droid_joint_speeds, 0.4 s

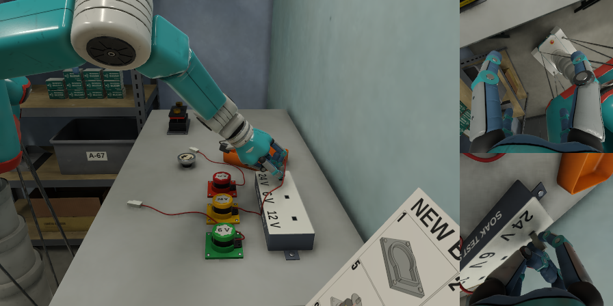R joints 98 62 -124 91 -134 38 -73, 628 -404 67, 66 -21 -73, 66 -30 69, 0, tips 0 24 80, 13 0 126, 0 -5 96, -10 0 124. L joints 145 48 -109 127 -44 58 -8, 277 87 254, 0 0 -100, 0 -100 0, 126, tips 0 73 123, 73 0 123, 0 -73 123, -73 0 123. Torso joints 401. Base. Camera 194 -931 441, 45 78 -44, 87 -49 1

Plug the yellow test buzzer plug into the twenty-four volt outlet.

[-0.05, -0.04, 0.02, -0.02, -0.07, 0.07, 0.07, 1.00, 0.000, 0.000, 0.000, 0.000, 0.000, 0.000, 0.000, 0.000, 0.000, 0.000, 0.000, 0.000, 0.00, 0.00, 0.00, 0.00, 0.00, 0.00, 0.00, 0.00, 0.000, 0.000, 0.000, 0.000, 0.000, 0.000, 0.000, 0.000, 0.000, 0.000, 0.000, 0.000, 0.000, 0.000, 0.000, 0.000]
